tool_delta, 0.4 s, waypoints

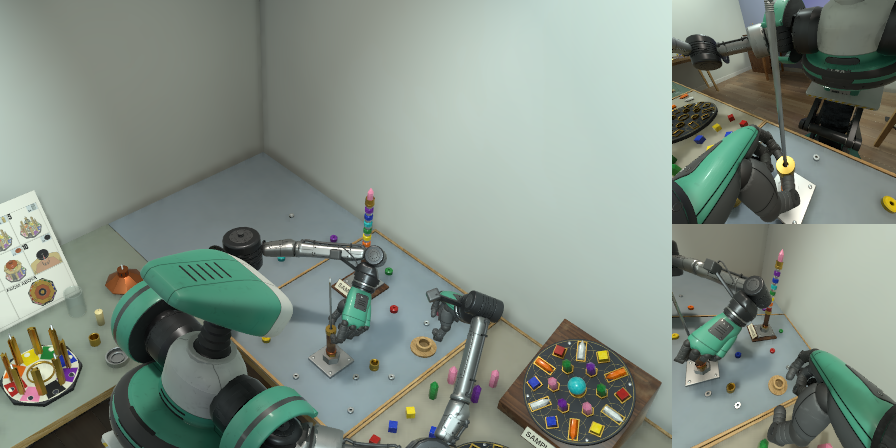R 270 1290 1184, -32 95 1, 3 0 100, 24, tips 17 20 106, 17 74 108, 6 44 74, -10 40 66, -21 40 59. L 38 1396 1243, -50 87 -5, -7 2 100, 10, tips 20 -28 108, 18 -62 108, 6 -43 66, -10 -41 58, -21 -39 53. Base. Camera 2257, 2 64 77, 100 -4 0

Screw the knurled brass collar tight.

R501500500500500500501t500499500i500500500m500500500l500500500 L501501500491500517490t499485492i504518490m500499498r499499498l500499499 B500500500
